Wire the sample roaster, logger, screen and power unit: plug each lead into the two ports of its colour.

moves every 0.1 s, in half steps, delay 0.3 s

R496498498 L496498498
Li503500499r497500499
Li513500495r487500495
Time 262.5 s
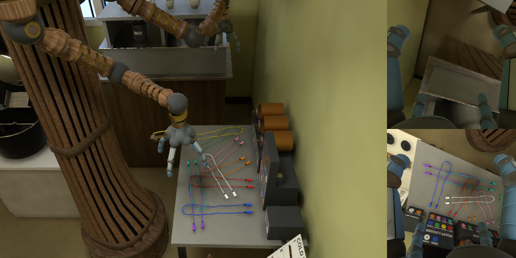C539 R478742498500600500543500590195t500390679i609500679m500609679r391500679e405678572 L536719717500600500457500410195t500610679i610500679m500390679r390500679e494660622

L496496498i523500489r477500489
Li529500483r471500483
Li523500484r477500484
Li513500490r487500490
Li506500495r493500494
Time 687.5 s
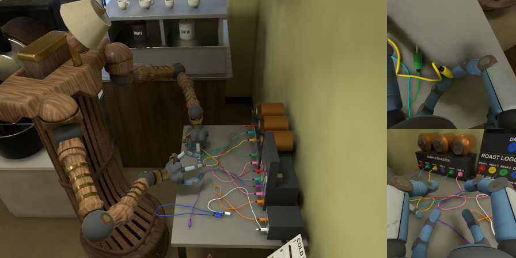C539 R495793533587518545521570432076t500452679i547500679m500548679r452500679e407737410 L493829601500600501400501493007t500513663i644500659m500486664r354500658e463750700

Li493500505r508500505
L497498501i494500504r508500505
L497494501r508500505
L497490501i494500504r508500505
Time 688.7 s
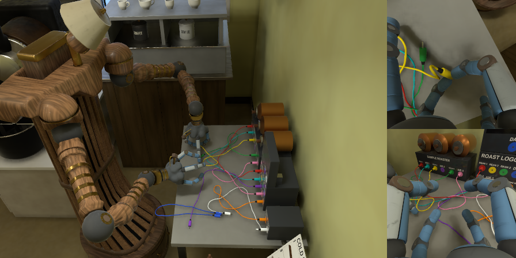C539 R495793533587518545521570432076t500452679i547500679m500548679r452500679e407737410 L494821601500600501400500494005t500512661i624500674m499487662r383500676e465747700

R496508509501492498500 L551446459527558494500
R492518525502486494500 L552452459526558490500
R485530544506478492500 L554452460523556486500
R485540555507472490500 L556454461521550487500e545436430
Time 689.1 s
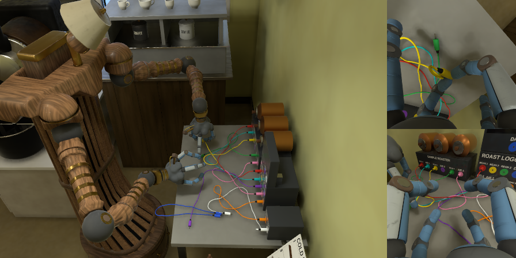C539 R495793533587518546522570432076t500452679i547500679m500548679r452500679e407737410 L503807595504599514403500524005t500512661i621500675m499487662r384500677e482731688

R484544556507470490500 L559462458516542487500e536444437
R486538546506474492500 L547482466509528489500e522468453
R491528531502482494500 L526506481502512494500
R494514519502488496500 L509516495501504498500
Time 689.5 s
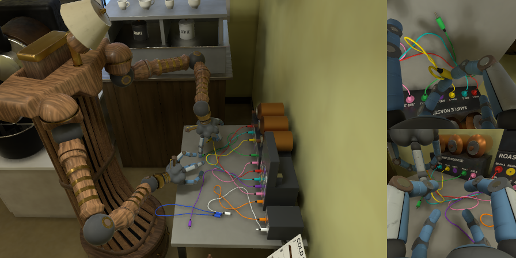C539 R493799542580511559535571439076t500452679i547500679m500548679r452500679e405746412 L516797587520594527421500561005t500512661i621500675m499487662r384500677e495716671

R496506509
hold
hold
hold
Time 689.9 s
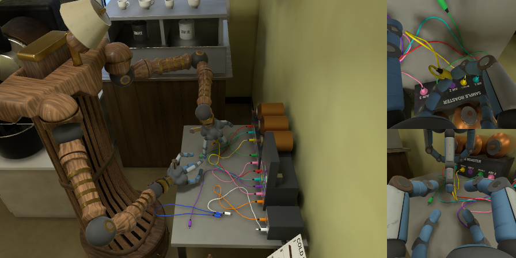C539 R491806549571505570547570447076t500452679i547500679m500548679r452500679e404754415 L523796582528592528430499571005t500512661i621500675m499487662r384500677e498713665

hold
R497498501
hold
hold
hold
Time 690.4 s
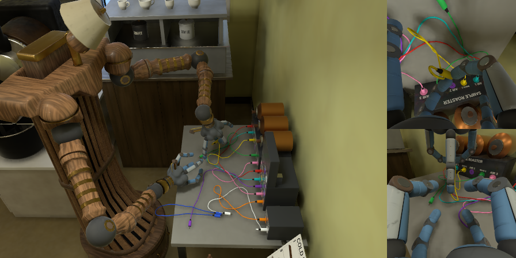C539 R491806550571505570547571447076t500452679i547500679m500548679r452500679e404754415 L523796582528592528430500571005t500512661i621500675m499487662r384500677e498713665

hold
hold
hold
hold
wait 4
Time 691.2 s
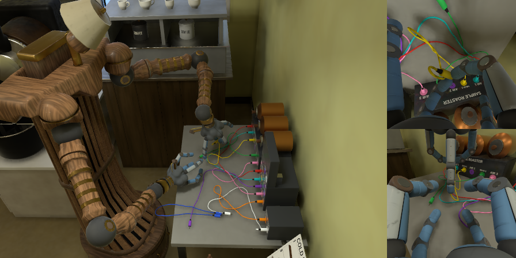C539 R491806550571505570547571447076t500452679i547500679m500548679r452500679e404754415 L523796582528592528430500571005t500512661i621500675m498487662r384500677e498713665

hold
hold
hold
hold
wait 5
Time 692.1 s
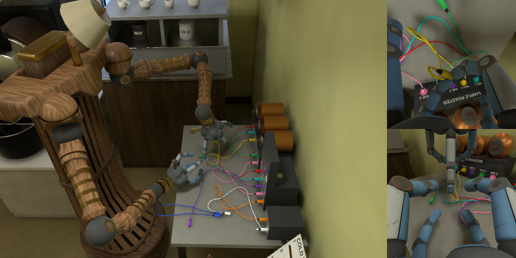C539 R491806550571505570547571447076t500452679i547500679m500548679r452500679e404754415 L523796582528592528430500571005t500512661i621500675m498487662r384500677e498713665

hold
hold
hold
hold
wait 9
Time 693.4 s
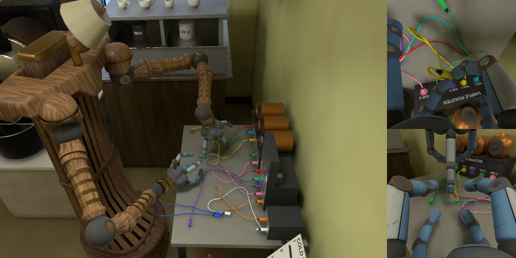C539 R491806550571505570547571447076t500452679i547500679m500548679r452500679e404754415 L523796582528592528430500571005t500512661i621500675m498487662r384500677e498713665

hold
hold
hold
hold
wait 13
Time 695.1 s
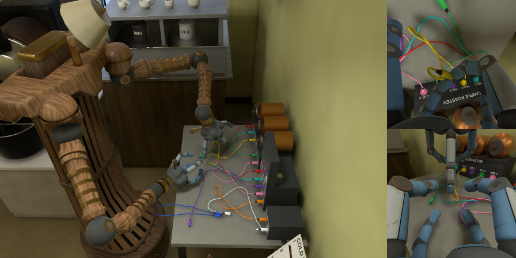C539 R491806550571505570547571447076t500452679i547500679m500548679r452500679e404754415 L523796582528592528430500571005t500512661i621500675m498487662r384500677e498713665

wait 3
L502486505
L509470510501500498500
L514446517
L518424523503500497500e494450515
L518406523504498495500e494442508
L514398519504498495500e493440506
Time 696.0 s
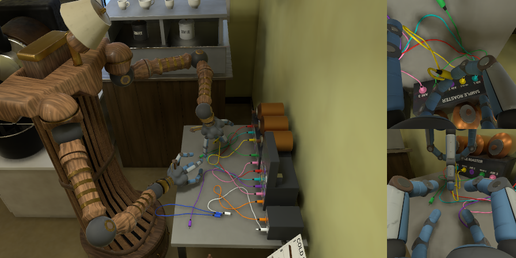C539 R491806550571505570547571447076t500452679i547500679m500548679r452500679e404754415 L524794583528592528430500571005t500512661i621500675m498487662r384500677e498711666

L506396511503500497500e493438501
L501396507504500495500e493438495
L499396506504500495500e492442499
L499396508506500496500e491442496
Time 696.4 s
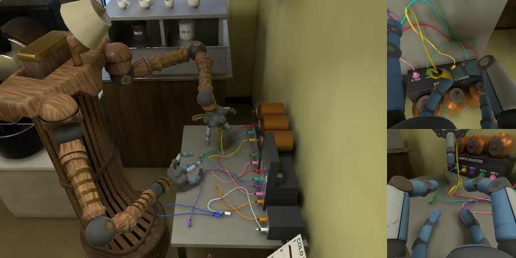C539 R491806550571505570547571447076t500452679i547500679m500548679r452500679e404754415 L528775588531590530430500571005t500512661i621500675m498487662r384500677e496699670

L499396508e490442493
L499396506503498497500e488442493
L499396506504498495500e486442492
L499398508506500496500e485442489
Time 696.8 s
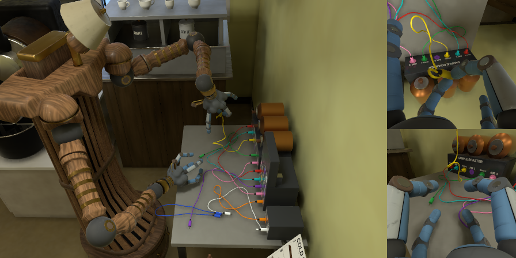C539 R491806550571505570547571447076t500452679i547500679m500548679r452500679e404754415 L529752590533588532430500571005t500512661i621500675m497487662r384500677e493685670

L499396508506500496500
L499400506504500495500e482444490
L498414506504500495500e470426489
L498428506e467426490
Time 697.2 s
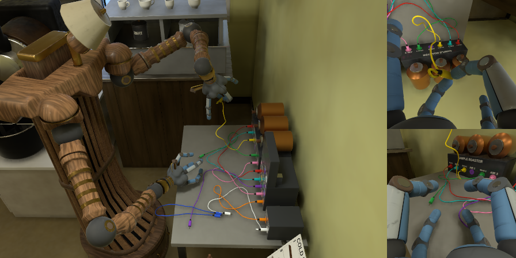C539 R491806550571505570547571447076t500452679i547500679m500548679r452500679e404754415 L529729592535587535430500571005t500512661i621500675m497487662r384500677e490672670

L498442504e478452490
L498452504501500498500
L498458504503500497500
L498462504
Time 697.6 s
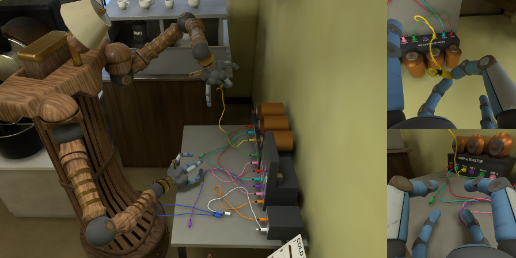C539 R491806550571505571547571447076t500452679i547500679m500548679r452500679e404754415 L529710593538585537430500571005t500512661i621500675m497487662r384500677e483657669

L497472501
L497482501
L497490501
L497496501
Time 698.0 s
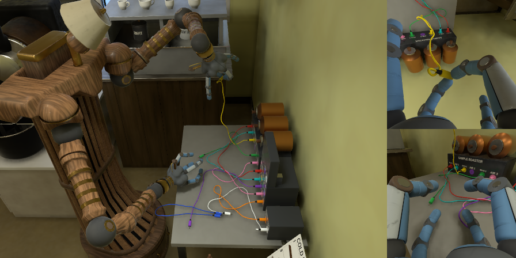C539 R491806550571505570547571447076t500452679i547500679m500548679r452500679e404754415 L530701593538584538430500571005t500512661i621500675m497487662r384500677e481652668

hold
hold
hold
hold
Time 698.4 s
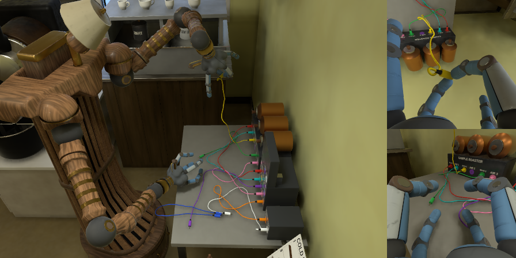C539 R491806550571505570547571447076t500452679i547500679m500548679r452500679e404754415 L530698594539584538430500571005t500512661i621500675m497487662r384500677e480652668

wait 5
L496512500
L496532498
L497560497e517524496
L498582495e521532496
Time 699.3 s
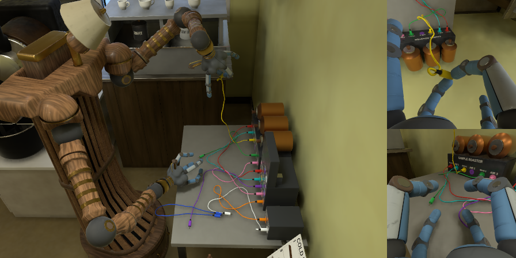C539 R491806550571505570547571447076t500452679i547500679m500548679r452500679e404754415 L530698594539584538430500571005t500512661i621500675m497487662r384500677e480652668

L497596492e528544497
L497602492e528550495
L494604493e529552493
L494602493e529554493
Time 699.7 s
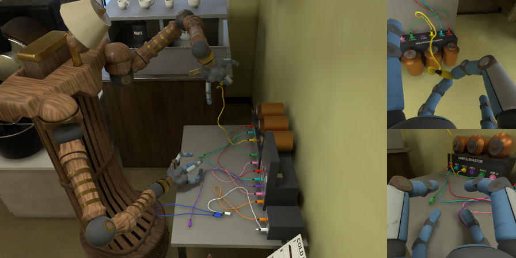C539 R491806550571505570547571447076t500452679i547500679m500548679r452500679e404754415 L530711593539584539430499571005t500512661i621500675m497487662r384500677e483656668

L495602491498500499500e528554490
L494604493
L494602493
L497602492e521536476
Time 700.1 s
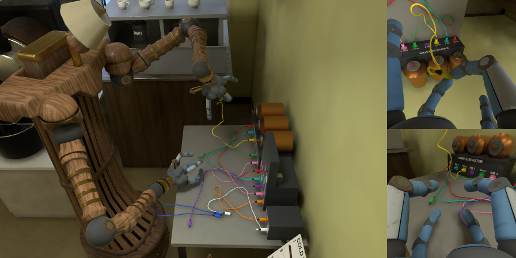C539 R491806550571505570547571447076t500452679i547500679m500548679r452500679e404754415 L530734591539584539430499571005t500512661i621500675m497487662r384500677e489667667

L495602491e516516472
L493600491e519532476
L490602489e524556475
L486600483e525566472
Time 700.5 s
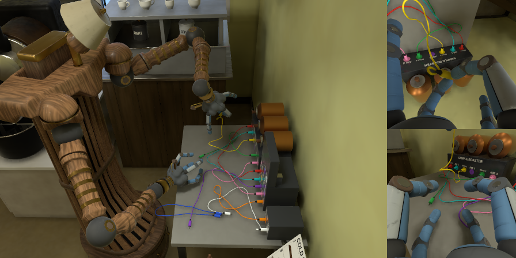C539 R491806550571505570547571447076t500452679i547500679m500548679r452500679e404754415 L529757590539583539429500571005t500512661i621500675m497487662r384500677e494677664

L481594479e524568469
L475584476e521560466
L477562482
L485538489
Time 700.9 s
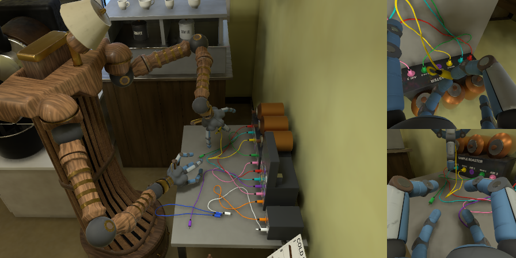C539 R491806550571505570547571447076t500452679i547500679m500548679r452500679e404754415 L528780587539583539429500571005t500512661i621500675m497487662r384500677e499687658

L493516495
hold
hold
hold
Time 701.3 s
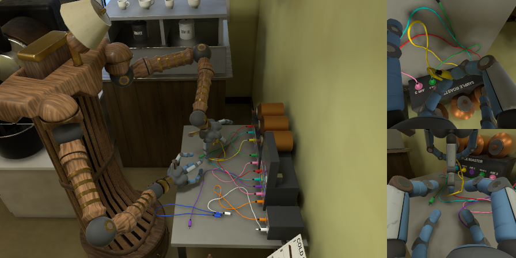C539 R491806550571505570547571447076t500452679i547500679m500548679r452500679e404754415 L524795583539583539430500571005t500512661i621500675m497487662r384500677e503697652

hold
R504496506t500503500i497500500m500498500r503500500
R514492513501500498500t500505500i495500500m500496500r505500500
R527486523503498497500t500505500i495500500m500495500r505500500
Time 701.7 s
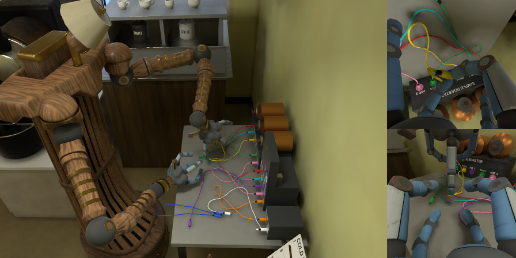C539 R491806550571505570547571447076t500452679i547500679m500548679r452500679e404754415 L524795582539584539430500571005t500512661i621500675m497487662r384500677e503698652

R539482532505496493500t500505500i495500500m500496500r505500500
R543480541508496492500t500505500i495500500m500496500r505500500
R546480544510496491500t500505500i495500500m500496500r505500500
R546480544508496491500t500505500i495500500m500496500r505500500
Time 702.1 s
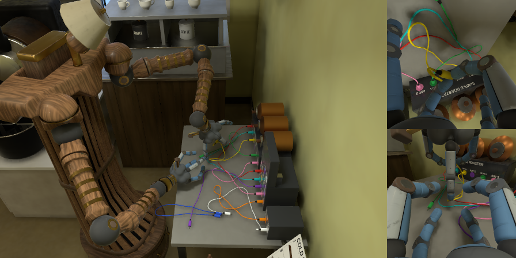C539 R495804553570503571549571449067t500457679i543500679m500544679r456500679e407755417 L524795582539584539430500571005t500512661i621500675m497487662r384500677e503698652

R546482544508496492500t500505500i495500500m500495500r506500500
R546482546t500505500i495500500m500496500r506500500
R543484547502500496500t500505500i495500500m500495500r506500500
R536488542t500505500i495500500m500495500r506500500
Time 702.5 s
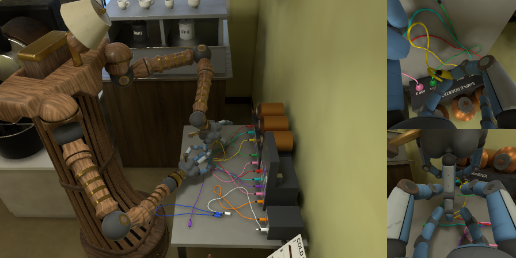C539 R506799563567494574555570455056t500463679i537500679m500540679r462500679e415759425 L524795582539584539430500571005t500512661i621500675m497487662r384500677e503698652

R530490532t500505500i495500500m500495500r506500500
R521492522t500505500i494500500m500495500r506500500
R514494517t500505500i494500500m500495500r506500500
R510496513t500505500i494500500m500495500r506500500
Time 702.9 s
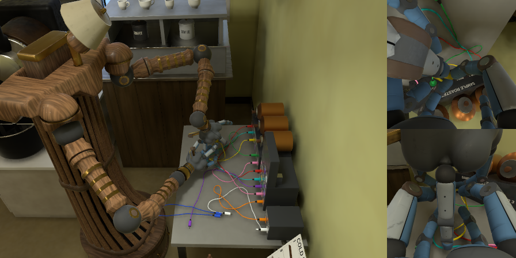C539 R515797573567491574557570457044t500470679i531500679m500534679r469500679e424762434 L524795583539584538430500571005t500512661i621500675m497487662r384500677e503698652

R506496511t500505500i494500500m500495500r506500500
R504496506t500505500i494500499m500495500r506500499
R502496505t500505500i494500499m500495500r506500499
Rt500505500i494500500m500495500r506500500
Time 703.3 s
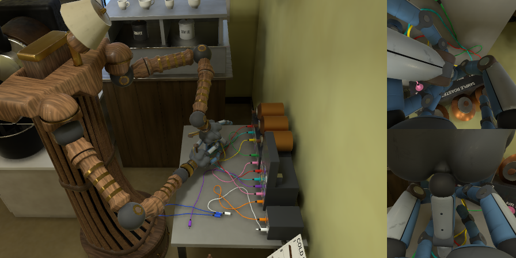C539 R519796576567491574557570457033t500476679i525500679m500528679r476500679e427763438 L524795583539584538430500571005t500512661i621500675m497487662r384500677e503698652

Rt500505500m500495500r505500500
Rt500505500i495500500m500495500r505500500
Rt500506499i494500499m500494499r506500499
Rt500506499i493499499m500494500r501500499
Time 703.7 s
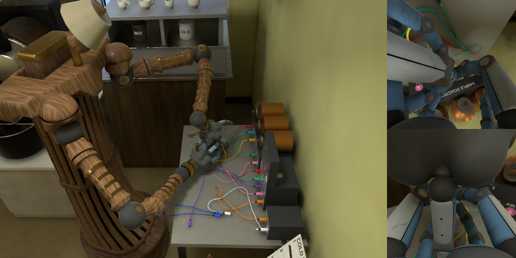C539 R519795577567491574557570457022t500481679i519500679m500523679r483500679e428763439 L524795583539584539430500571005t500512661i621500675m497487662r384500677e503698652

R499500502i497499499m500495500
Rt500501499m500495500
Rt500507496i489500494m500492495r512500495
Rt500513493i480500489m500484490r520500490
